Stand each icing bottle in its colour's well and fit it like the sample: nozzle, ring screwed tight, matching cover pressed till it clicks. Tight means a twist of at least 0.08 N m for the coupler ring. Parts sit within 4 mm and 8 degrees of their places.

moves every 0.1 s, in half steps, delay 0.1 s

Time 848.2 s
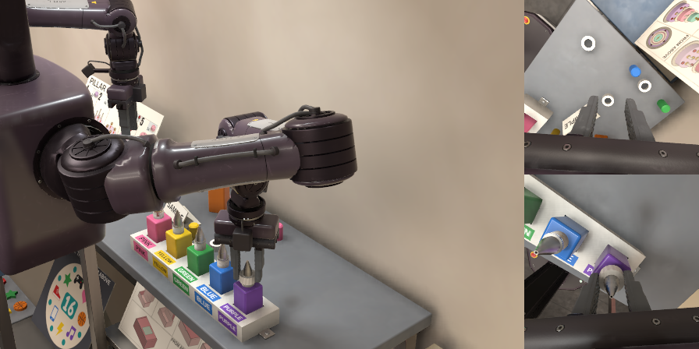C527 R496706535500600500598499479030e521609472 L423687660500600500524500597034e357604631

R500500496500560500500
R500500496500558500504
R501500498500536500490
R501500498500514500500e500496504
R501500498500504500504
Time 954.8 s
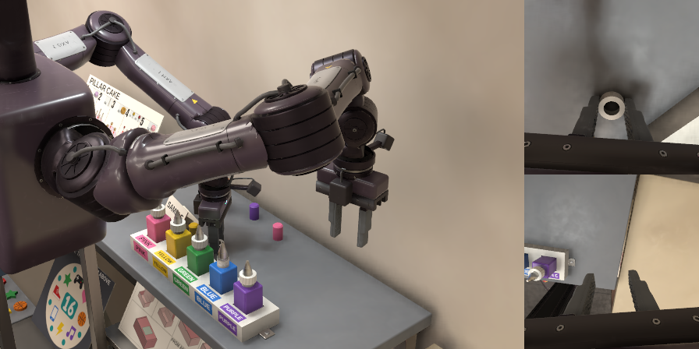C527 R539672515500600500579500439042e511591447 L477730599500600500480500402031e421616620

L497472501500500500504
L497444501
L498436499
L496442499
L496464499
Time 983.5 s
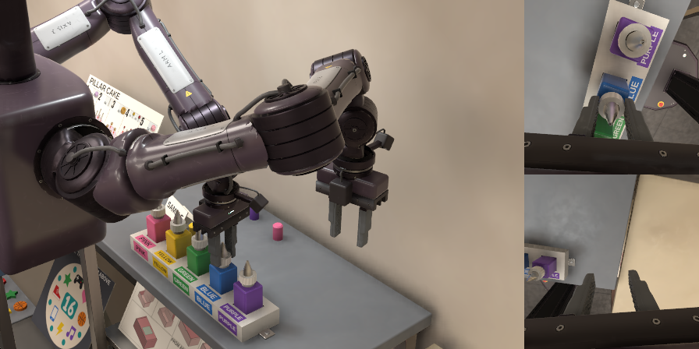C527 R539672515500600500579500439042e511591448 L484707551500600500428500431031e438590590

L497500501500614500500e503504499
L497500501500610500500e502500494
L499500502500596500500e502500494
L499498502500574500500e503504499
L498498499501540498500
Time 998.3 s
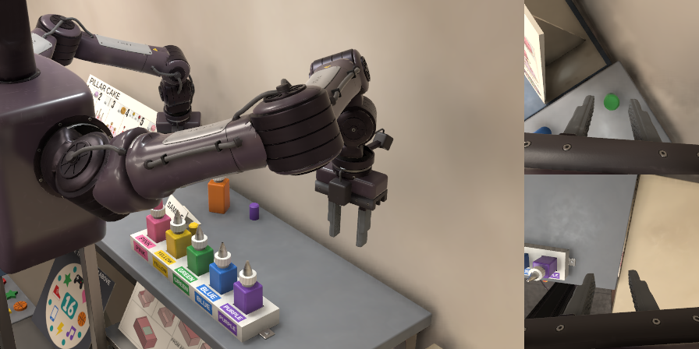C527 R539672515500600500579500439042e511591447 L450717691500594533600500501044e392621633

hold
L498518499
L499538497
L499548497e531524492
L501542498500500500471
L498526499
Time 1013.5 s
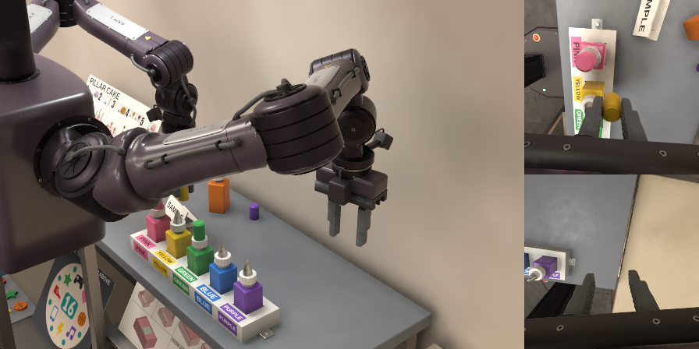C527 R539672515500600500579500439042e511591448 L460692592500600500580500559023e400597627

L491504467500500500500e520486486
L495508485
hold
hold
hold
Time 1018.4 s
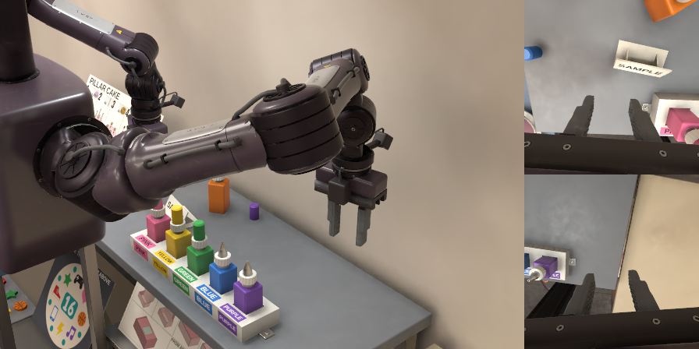C527 R538672515500600500579500439042e511591448 L437703640500600500551500414045e374593630

L457540606503592499500e491540512
L457542606503594499500e503536510
L457542604500594500500e514536509
L467534584500578500500e523532508
L477522556503552499500e517526506
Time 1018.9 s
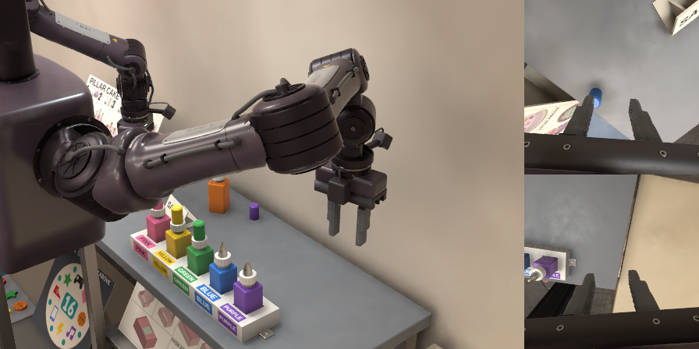C527 R538672516500600500579500439042e511591448 L425715669500600499468499405045e371604633

L488510527503528499500e509516503
hold
hold
hold
hold
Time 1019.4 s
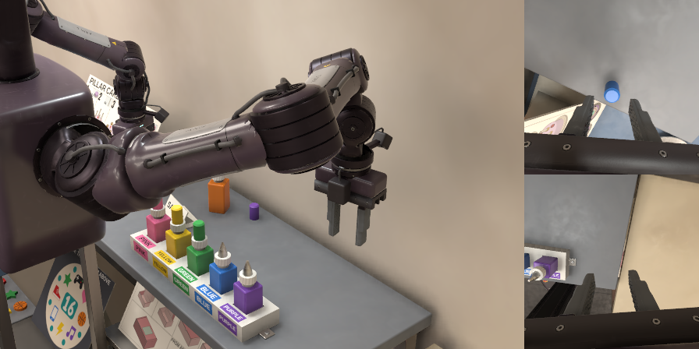C527 R538672516500600500579500439042e511591448 L423717674500600500451500413045e373607634

hold
hold
R500500496 L501498496
hold
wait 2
L499518497500502500500e509520503
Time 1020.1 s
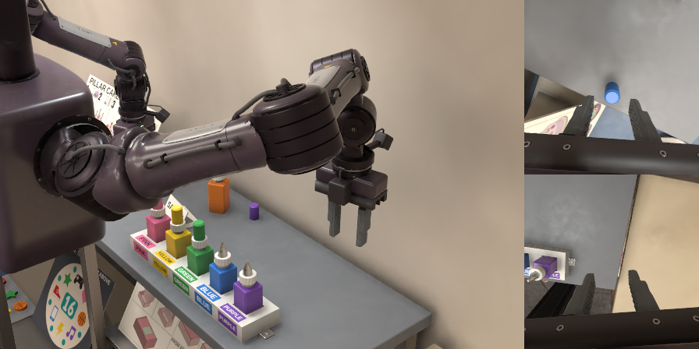C527 R539672515500600500579500439042e511591447 L424717674500600500451500413045e373607634

L497538497e513532505
L497546497e513538505
L499542497500500500471e516536504
R499498497 L496526499e508528503
L499510497e504518501
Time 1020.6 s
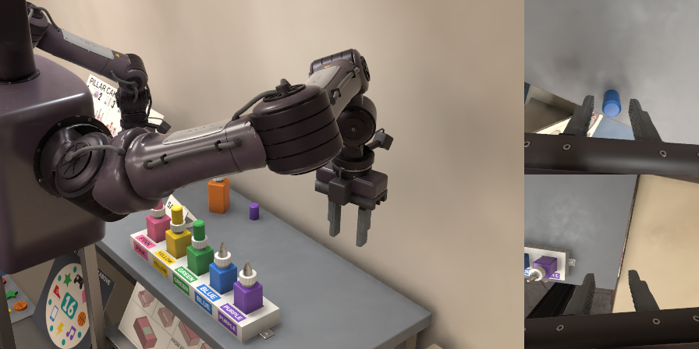C527 R539672515500600500579500439042e511591447 L423726674500600500450500413045e374614635

hold
hold
hold
hold
hold
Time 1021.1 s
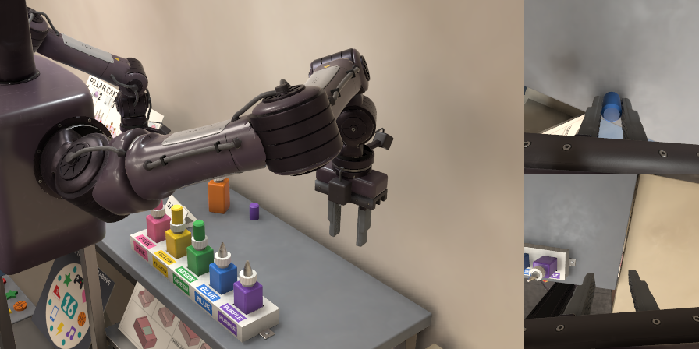C527 R539672515500600500579500439042e511591447 L423728674500600500450500413023e374616635

hold
L499472497e491498501
L499444497e477496500
L499434497e479494499
L497442497
L499462497
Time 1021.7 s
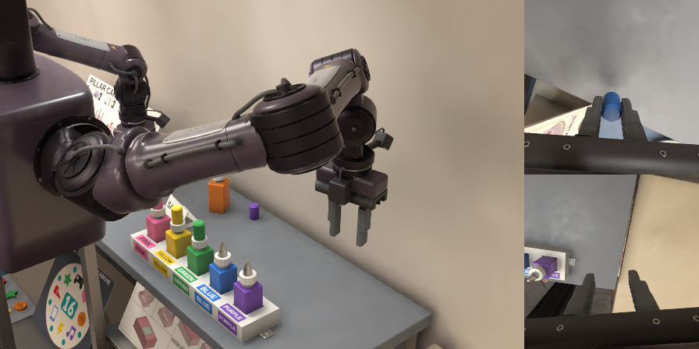C527 R539672515500600500579500439042e511591447 L423719674500600500450500413023e369615635

hold
hold
hold
L502482490
L510464474
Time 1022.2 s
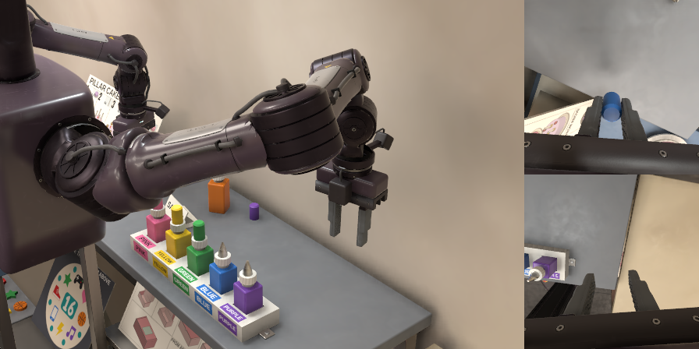C527 R539672515500600500579500439042e511591448 L424714674500600500450500413023e368614634

L528450442
L542446409
L551448391
L556454384
L557460380e538478501
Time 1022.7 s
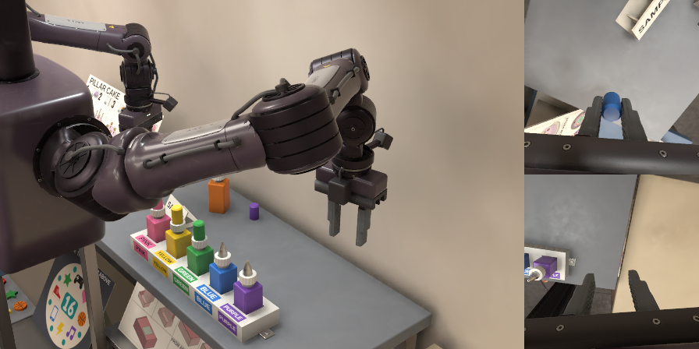C527 R539672515500600500579500439042e511591447 L432702656500600501450501413023e365610634

L558464378e554462499
L558466378e563460496
L557470376e574456491
L557474376e582460486
L558474378e591468480
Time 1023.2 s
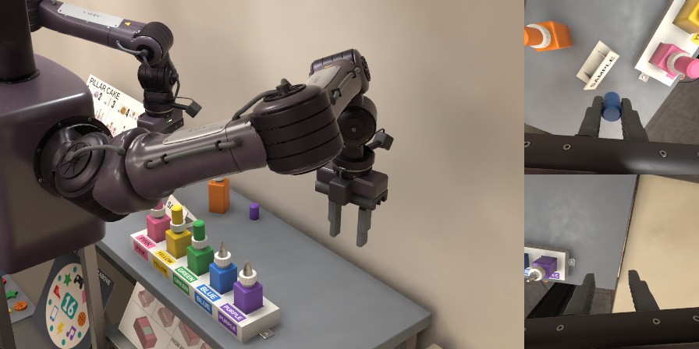C527 R539672515500600500579500439042e511591448 L448692623500600501450500413023e379601633

L558476377e597464470
L558480377e600466460
L558484378e600480456
L558486378
L556490378
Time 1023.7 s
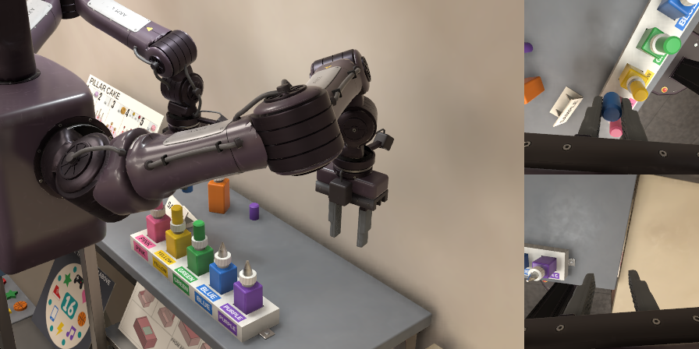C527 R539672515500600500579500439042e511591448 L465687589500600501450500413023e405592624

L556494378
L556504382
L550514393
L534522425
L515524461
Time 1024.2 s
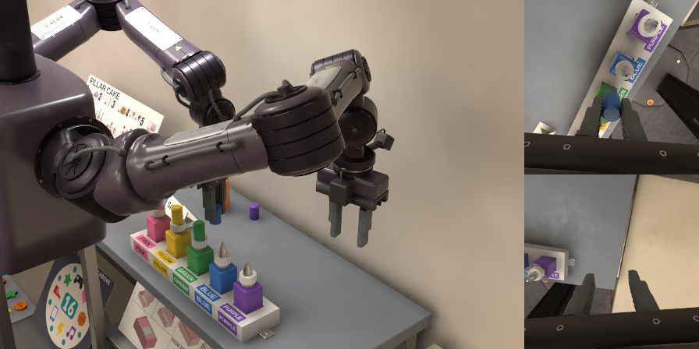C527 R539672515500600500579500439042e511591448 L481687556499600500451500413023e430594605

L502516488
hold
hold
hold
hold
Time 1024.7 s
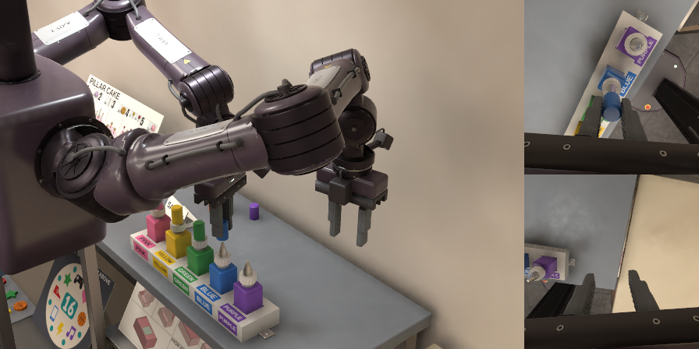C527 R539672515500600500579500439042e511591448 L483691551500600500451500413023e434596601

L498498499
hold
L495498502
hold
hold
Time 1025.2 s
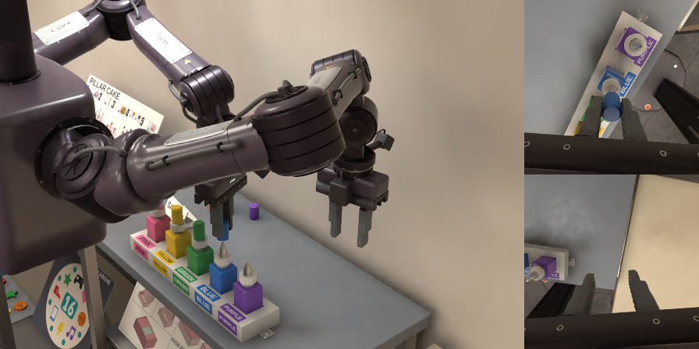C527 R539672515500600500579500439042e511591448 L483691551500600500450500413023e434596601

hold
hold
L497510501
L496520500
L496528499
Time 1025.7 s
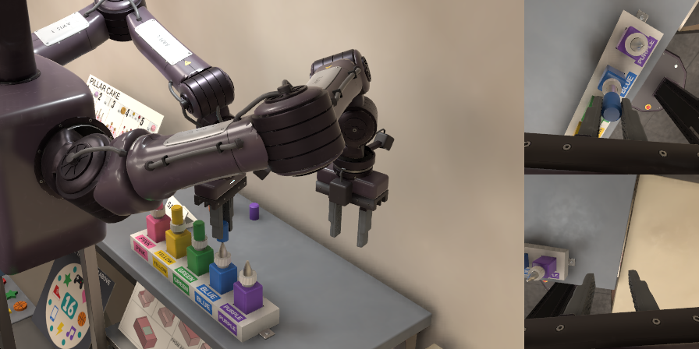C527 R539672515500600500579500439042e511591448 L483692551500600500450500413023e434597601

L498532499
L498528499
L496520500e507506494
L496514500
L497512501
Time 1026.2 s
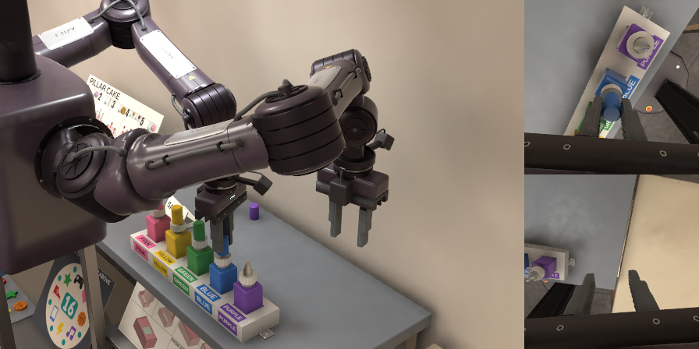C527 R539672515500600500579500439042e511591448 L483699551500600500450500413023e436600600

L497512501
L497510501
L498510499
hold
hold
L497508501500500500516
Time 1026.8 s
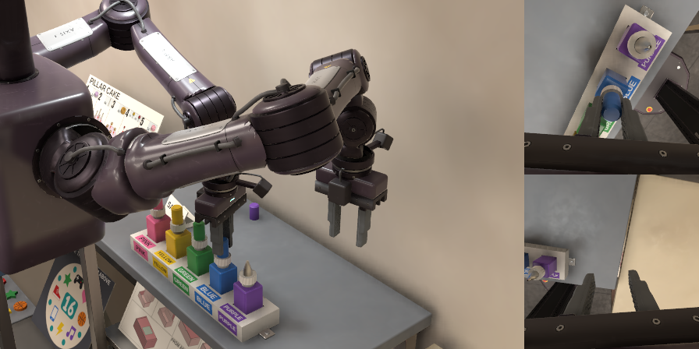C527 R539672515500600500579500439042e512591448 L483701551500600500451500413023e437601600

L497506501
hold
hold
L496498499
hold
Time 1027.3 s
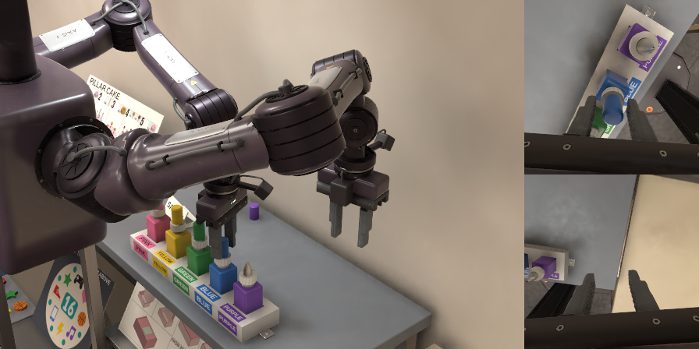C527 R539672515500600500579500439042e512591448 L484702551499600500451500413039e437601600

hold
hold
hold
hold
hold
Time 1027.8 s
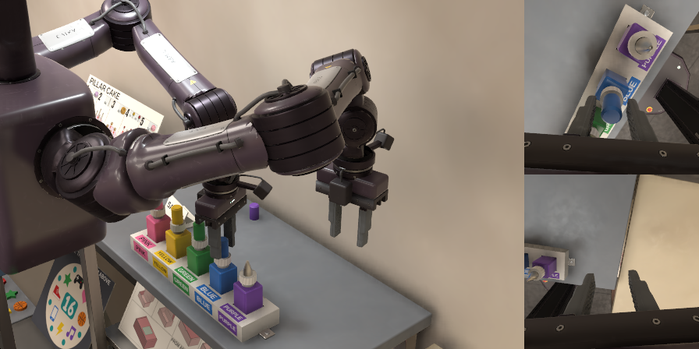C527 R539672515500600500579500439042e511591448 L483701551500600500451500413039e437601600

L496498500
hold
hold
L496500500
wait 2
L497480501
L497460503500494500505
L499444515500472500500
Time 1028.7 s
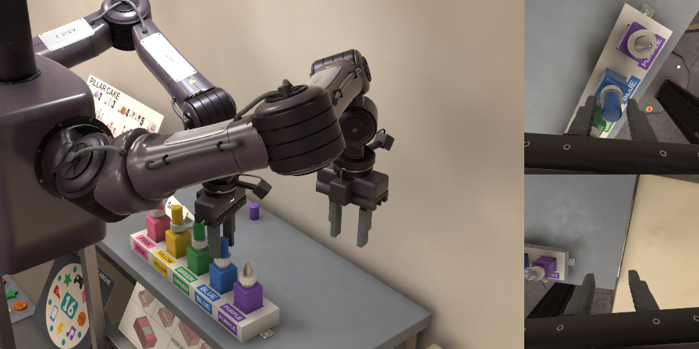C527 R539672515500600500579500439042e511591448 L483700551500600500450500413039e436600601

L502442530500446500500e480464508
L506464553501422503500e480476514
L510490572501406503500e480490518
L511510579499400502500e482506525
L513516580499398502500e484524530
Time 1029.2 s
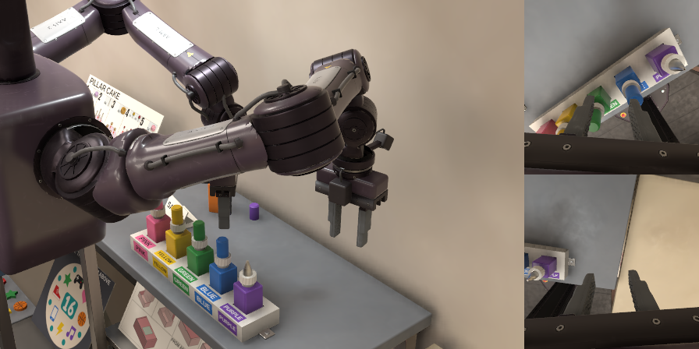C527 R539672515500600500579500439042e511591448 L485690562498600500506500400044e431594605

L511522579499398502500e486538533
L509524578499398502500e486530527
L508526576499398502500e486520520
L508526576498398499500e485528522
L511528574498398499500
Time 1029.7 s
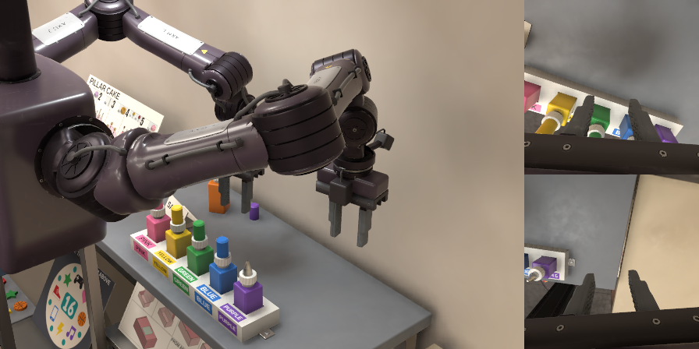C527 R539672515500600500579500439042e511591447 L489696584498600497586500450044e426601613

L510528576498398499500
L510530576498398499500
L511530574498398499500
L509530574498398499500
L509530574499398497500e492536510
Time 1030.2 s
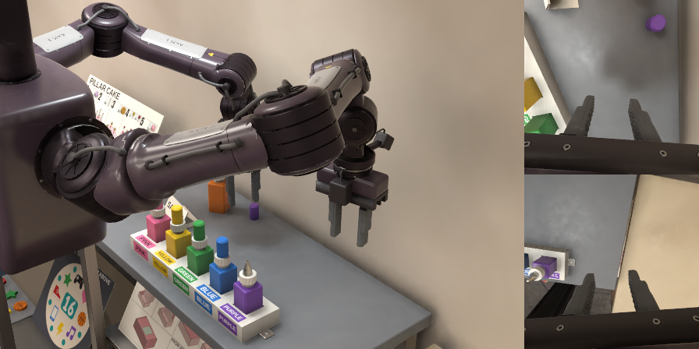C527 R539672515500600500579500439042e511591447 L493704605502600494590500544044e421612620

L510532572500398496500e496534505
L511532574500398496500e504538501
L510532570499402497500e512538492
L509530563501410498500
L506520547501434496500
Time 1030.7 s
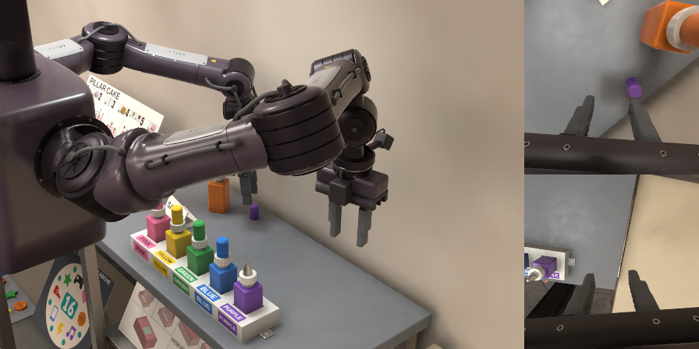C527 R539672515500600500579500439042e511591447 L496714626508600498514500599044e420622621

L502512529501460496500
L497504514501480498500
hold
L496498499
hold
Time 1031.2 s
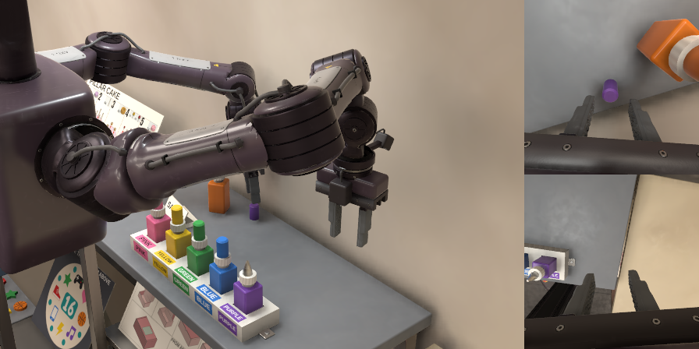C527 R539672515500600500579500439042e511591447 L498717633510599502478500598044e420626620

hold
hold
R496498500
hold
hold
R496498500
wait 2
L498518499
L498538499
